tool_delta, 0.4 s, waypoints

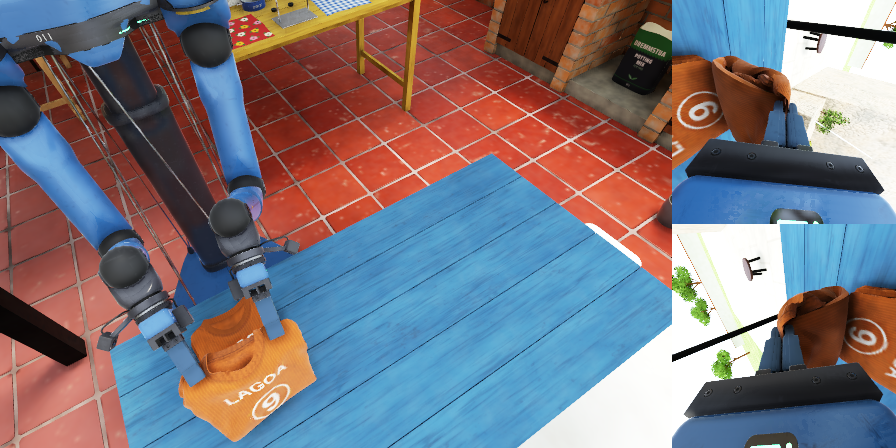R -290 657 198, 52 53 -67, -33 85 41, 6. L -158 657 274, 35 53 -77, 21 -85 -49, 6. Base. Camera 1676, -6 79 61, 100 7 0

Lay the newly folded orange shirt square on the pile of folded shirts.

R483643430512500501499 L483357431488499499497 B500500500
